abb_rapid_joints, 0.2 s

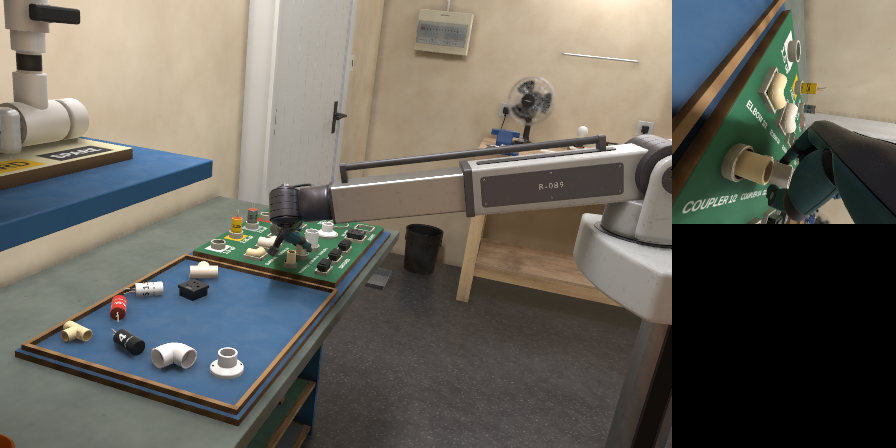R joints 4 76 240 -59 -81 35, 720 -224 862, -56 -53 -64, 71 -70 -4, 10, tips 15 25 122, 15 68 123, 7 32 70, -7 29 64, -17 31 56. Torso joints 678. Base. Camera 622 1097 1337, 1 -95 -30, -99 -5 11
MoveAbsJ [3.8,76.1,240.2,-59.0,-80.6,35.1], vmax, fine, tool0;
g_MoveTo 9.9;
Set_thumb [15.4,25.1,122.4];
Set_index [15.2,67.8,122.8];
Set_middle [7.0,32.2,70.0];
Set_ring [-7.5,28.9,64.2];
Set_little [-17.1,31.2,56.3];
Set_torso [678.0];
Set_base [0.0,0.0,0.0];

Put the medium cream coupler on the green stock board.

MoveAbsJ [3.8,76.6,238.5,-58.9,-80.9,34.7], vmax, fine, tool0;
g_MoveTo 18.6;
Set_thumb [15.4,19.1,121.4];
Set_index [15.2,74.8,122.8];
Set_middle [7.0,32.2,73.0];
Set_ring [-8.5,29.9,71.2];
Set_little [-17.1,31.2,60.3];
Set_base [0.2,-0.1,0.0];
